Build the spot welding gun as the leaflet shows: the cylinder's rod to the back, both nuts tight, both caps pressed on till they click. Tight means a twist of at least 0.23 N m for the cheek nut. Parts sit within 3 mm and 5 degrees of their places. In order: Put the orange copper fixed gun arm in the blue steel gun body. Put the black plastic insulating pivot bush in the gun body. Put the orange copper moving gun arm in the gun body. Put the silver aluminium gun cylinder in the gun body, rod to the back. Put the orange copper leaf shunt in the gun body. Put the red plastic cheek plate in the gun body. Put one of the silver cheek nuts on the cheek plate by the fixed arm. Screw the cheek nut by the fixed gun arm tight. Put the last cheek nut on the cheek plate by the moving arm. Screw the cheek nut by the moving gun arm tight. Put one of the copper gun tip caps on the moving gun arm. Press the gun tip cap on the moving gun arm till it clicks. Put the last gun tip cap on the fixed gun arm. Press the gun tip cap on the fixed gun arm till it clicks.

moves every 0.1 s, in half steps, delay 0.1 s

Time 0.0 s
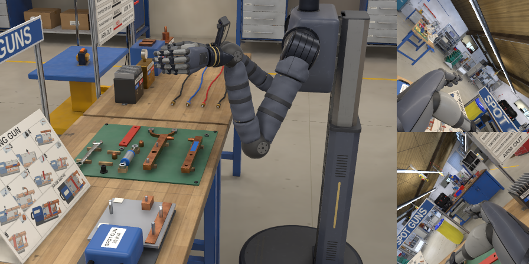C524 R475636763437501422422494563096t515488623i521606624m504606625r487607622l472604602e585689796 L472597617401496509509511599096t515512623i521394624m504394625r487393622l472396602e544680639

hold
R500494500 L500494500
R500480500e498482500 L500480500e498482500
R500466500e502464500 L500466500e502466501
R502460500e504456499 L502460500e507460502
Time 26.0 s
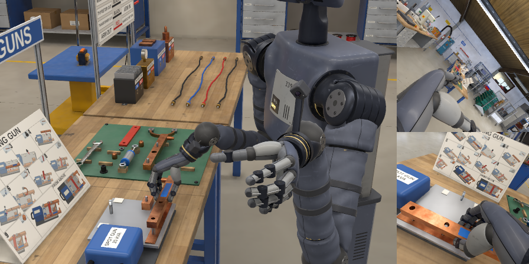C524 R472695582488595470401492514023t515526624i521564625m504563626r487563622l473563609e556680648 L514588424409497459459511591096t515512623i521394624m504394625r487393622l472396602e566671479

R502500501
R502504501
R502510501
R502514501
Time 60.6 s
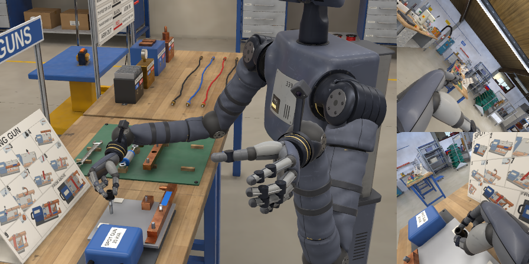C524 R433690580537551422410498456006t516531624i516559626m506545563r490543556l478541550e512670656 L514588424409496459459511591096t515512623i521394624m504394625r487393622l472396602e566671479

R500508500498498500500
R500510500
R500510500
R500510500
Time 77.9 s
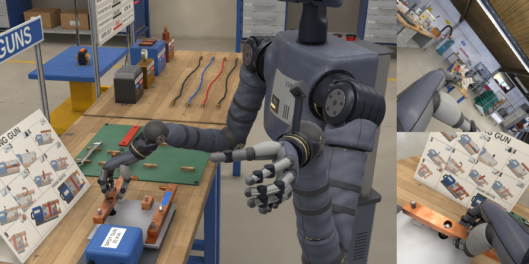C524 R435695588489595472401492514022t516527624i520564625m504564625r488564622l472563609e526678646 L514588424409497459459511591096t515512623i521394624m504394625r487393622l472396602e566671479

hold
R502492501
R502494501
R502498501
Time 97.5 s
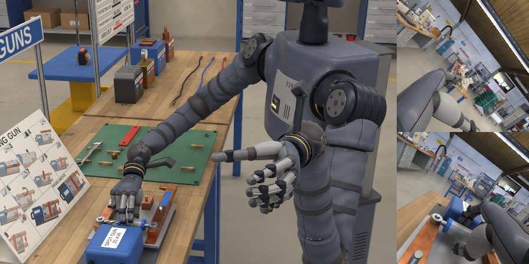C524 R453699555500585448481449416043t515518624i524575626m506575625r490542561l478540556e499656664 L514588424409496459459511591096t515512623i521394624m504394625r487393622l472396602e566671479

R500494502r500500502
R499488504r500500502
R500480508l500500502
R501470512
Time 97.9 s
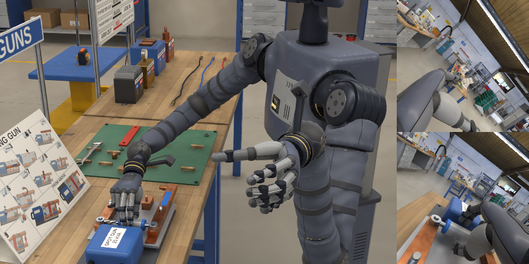C524 R453696556500585448481449416043t515518624i524576626m506575625r490542564l478540557e498655666 L514588424409496459459511591096t515512623i521394624m504394625r487393622l472396602e566671479

R501462512r500499501e488472519
R498460509l501500501
R499466504r500499501
R500476502r500499501l501499501
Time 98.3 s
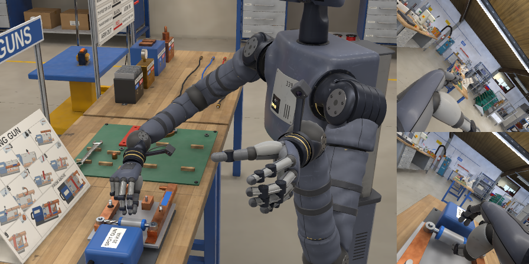C524 R453688558500585448481449416043t515518624i524576626m506576625r490541565l478540559e496650670 L514588424409496459459511591096t515512623i521394624m504394625r487393622l472396602e566671479

R500486502
hold
hold
hold
Re505512495
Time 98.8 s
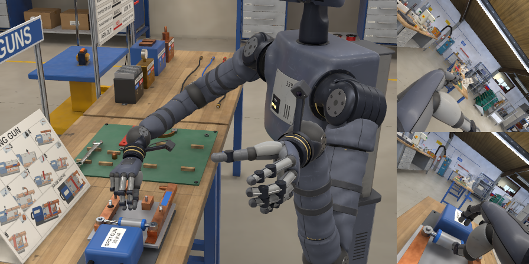C524 R453687558500585448481449416043t515518624i524576626m506576625r490540566l479539560e496649670 L514588424409496459459511591096t515512623i521394624m504394625r487393622l472396602e566671479

R500500498e520532487
Re532546480
Re537552475
Re540554468
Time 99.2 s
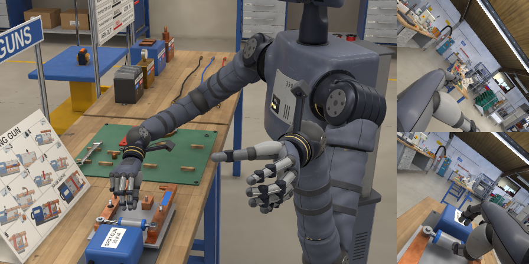C524 R453687558500585448481449416043t515518624i524576626m506576625r490540566l479539560e500655668 L514588424409496459459511591096t515512623i521394624m504394625r487393622l472396602e566671479

Re540554462
Re541550455
Re541550449
Re542548443
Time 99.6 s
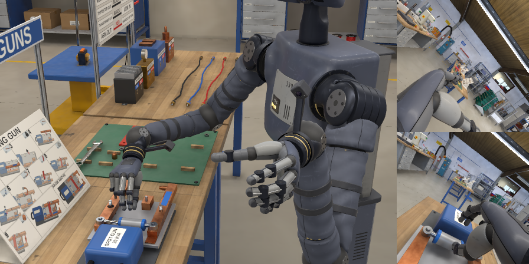C524 R453687558500585448481449416043t515518624i524576626m506576625r490540566l479539560e509666660 L514588424409497459459511591096t515512623i521394624m504394625r487393622l472396602e566671479

Re540544437
Re539538431
R500500500e538534425
Re526524438
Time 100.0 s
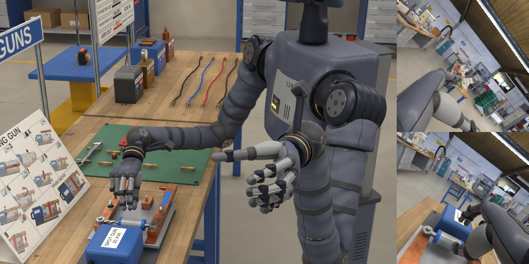C524 R453687558500585448481449416043t515518624i524576626m506576625r490540566l479539560e520678642 L514588424409497459459511591096t515512623i521394624m504394625r487393622l472396602e566671479

hold
R500500500
hold
hold
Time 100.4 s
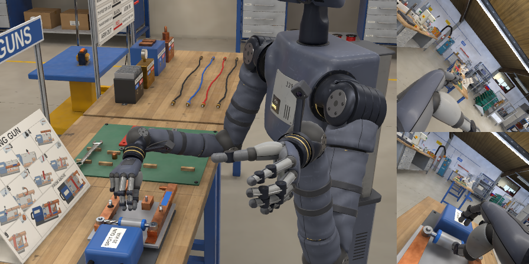C524 R453687558500585448481449416043t515518624i524576626m506576625r490540566l479539560e521679639 L514588424409497459459511591096t515512623i521394624m504394625r487393622l472396602e566671479

R500498516502504500500t500501501i500498500m500498500
R500498535504508499500t500503500
R500500562506514499500t501512499i500494499m500495499r500500498l500500498e526500533
R499500582506518499500t500503500i500498500m500499500r499500500l500500499e539500544
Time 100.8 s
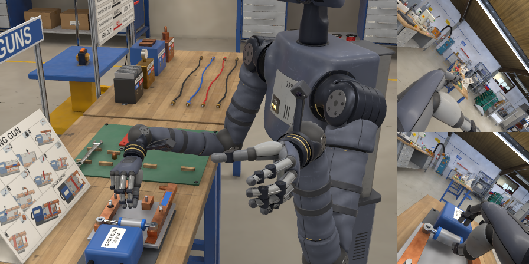C524 R452687562499586449479450416041t515519624i524574626m506574625r490540566l479539560e523679641 L514588424409497459459511591096t515512623i521394624m504394625r487393622l472396602e566671479

R499500599508522498500t501510498i500494499m500495499r500500499l500500499e544496553
R499500605508524500500t500496500i500501500m500501500r500500501l500500501
R499500605508524500500
R499500605510524498500t499494501m500502501r500500501
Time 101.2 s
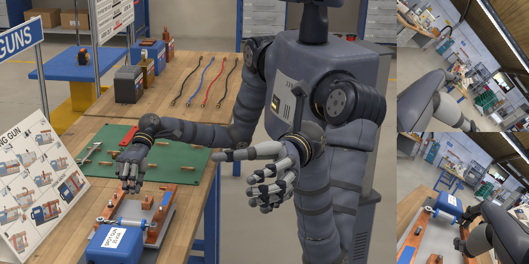C524 R452687585490589455463455419030t516526623i524570625m506571625r490540565l478539559e534677655 L514588424409496459459511591096t515512623i521394624m504394625r487393622l472396602e566671479

R497498606509526496500
R497498606510526498500e542486537
R499500605510524498500e540488531
R499502605507524496500
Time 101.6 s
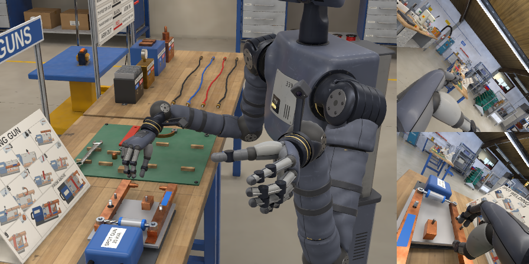C524 R452686608484592464447461424036t515521624i524572625m506572626r490540566l478539560e544674664 L514588424409496459459511591096t515512623i521394624m504394625r487393622l472396602e566671479

R497502606507524496500
R497504606509524496500
R497504606509526494500
R497504608509526494500
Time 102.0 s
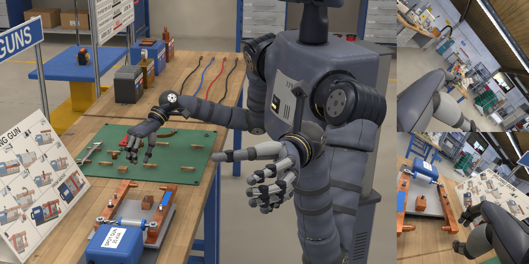C524 R451687629482594471435466432036t515521624i524572625m506572626r490540566l478539560e549671669 L514588424409496459459511591096t515512623i521394624m504394625r487393622l472396602e566671479

R497506606509524494500e518488516
R497508606507524494500
R497508606507526494500
R497508606507526494500
